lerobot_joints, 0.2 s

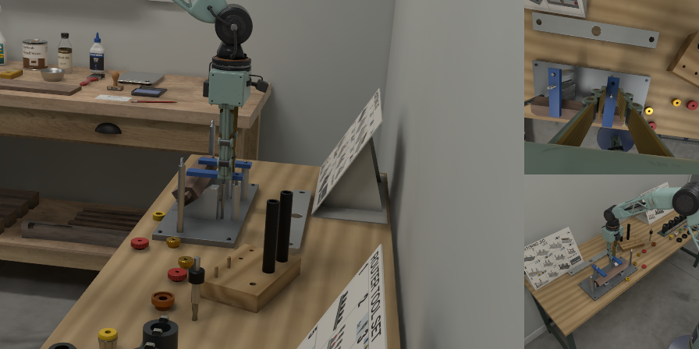R joints 12 34 90 0 56 11, 828 -167 996, 0 0 -100, -39 -92 -1, 27. Torso joints 13. Camera 386 -1909 1558, 28 91 -30, 96 -27 6
{"j1.pos": 11.9, "j2.pos": 33.6, "j3.pos": 90.1, "j4.pos": 0.3, "j5.pos": 56.1, "j6.pos": 10.9, "grip.pos": 15, "t1.pos": 13.1}

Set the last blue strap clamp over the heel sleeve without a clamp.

{"j1.pos": 11.9, "j2.pos": 34.0, "j3.pos": 90.6, "j4.pos": 0.3, "j5.pos": 55.3, "j6.pos": 10.9, "grip.pos": 0, "t1.pos": 13.1}
